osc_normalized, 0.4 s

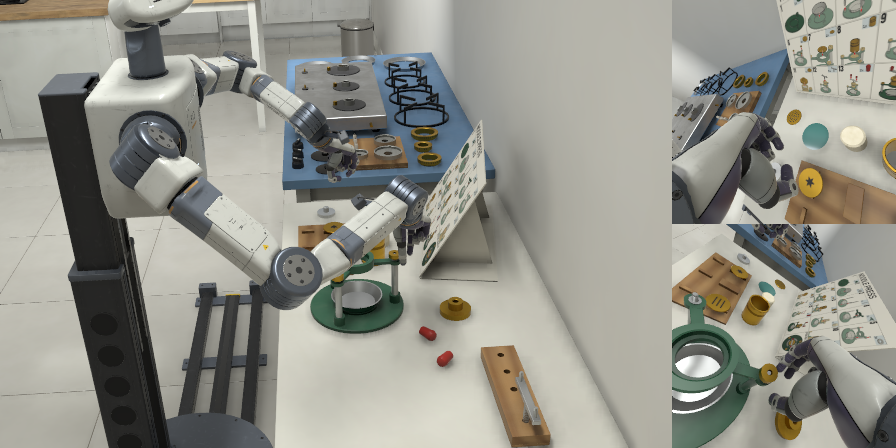R 565 -4 143, 0 0 -100, 24 97 0, 30, tips 16 25 125, 24 71 126, 6 69 125, -10 40 66, -22 39 59. L 442 355 171, -1 0 -100, -70 -72 0, 12, tips 17 -28 107, 17 -66 108, 7 -44 74, -10 -40 66, -21 -39 59. Base. Camera 390 -1559 1047, 1 89 -47, 100 -4 -4

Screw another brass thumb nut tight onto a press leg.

[-0.179, 0.133, 0.003, 0.000, 0.000, 0.000, 0.38, 0.000, 0.000, 0.000, 0.002, -0.001, -0.005, 0.002, 0.010, 0.006, 0.000, 0.000, 0.000, 0.000, 0.000, 0.000, 0.000, 0.000, 0.000, 0.000, 0.000, 0.000, 0.75, 0.000, 0.000, 0.000, 0.000, 0.000, 0.000, 0.000, 0.000, 0.000, 0.000, 0.000, 0.000, 0.000, 0.000, 0.000, 0.000, -0.001, -0.001]
